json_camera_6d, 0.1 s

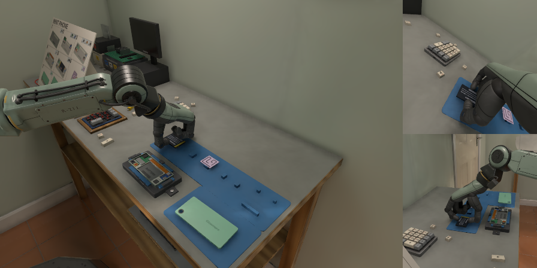R -80 23 774, -2 79 61, 76 -39 53, 19, tips 22 29 129, 23 82 130, 8 52 86, -13 49 76. Camera 461, -2 -83 -56
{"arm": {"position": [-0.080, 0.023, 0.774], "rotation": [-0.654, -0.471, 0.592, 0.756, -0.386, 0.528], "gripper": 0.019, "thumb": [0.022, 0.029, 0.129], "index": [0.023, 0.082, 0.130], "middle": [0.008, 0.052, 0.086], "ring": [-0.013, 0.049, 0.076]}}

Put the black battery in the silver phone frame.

{"arm": {"position": [-0.080, 0.019, 0.771], "rotation": [-0.654, -0.471, 0.592, 0.756, -0.386, 0.528], "gripper": 0.004, "thumb": [0.022, 0.035, 0.127], "index": [0.024, 0.076, 0.128], "middle": [0.008, 0.052, 0.082], "ring": [-0.013, 0.049, 0.073]}}
